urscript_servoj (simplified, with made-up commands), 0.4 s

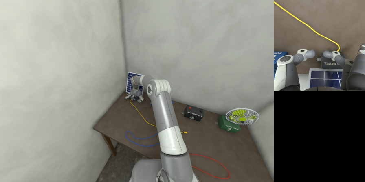R joints -9 55 13 67 -34 66 -60, 740 189 1021, 5 -2 -100, 40 92 0, 23, tips 0 -24 158, 30 125 157, 0 22 160, -30 125 157. Torso joints 893. Base. Camera 26 159 1771, 76 2 -65, 3 -100 0
servoj([-0.1520, 0.9631, 0.2355, 1.1761, -0.5848, 1.1574, -1.0476])
rq_move(217)
set_thumb([0.000, -0.024, 0.158])
set_index([0.030, 0.125, 0.157])
set_middle([0.000, 0.022, 0.160])
set_ring([-0.030, 0.125, 0.157])
set_torso([0.893])
set_base([0.000, 0.000, 0.0000])

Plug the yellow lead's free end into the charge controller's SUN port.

servoj([-0.0140, 0.7576, 0.2440, 1.5325, -0.5271, 0.9860, -1.0241])
rq_move(216)
set_thumb([0.000, -0.025, 0.158])
set_index([0.030, 0.124, 0.157])
set_ring([-0.030, 0.124, 0.157])
set_base([0.000, 0.000, -0.0002])
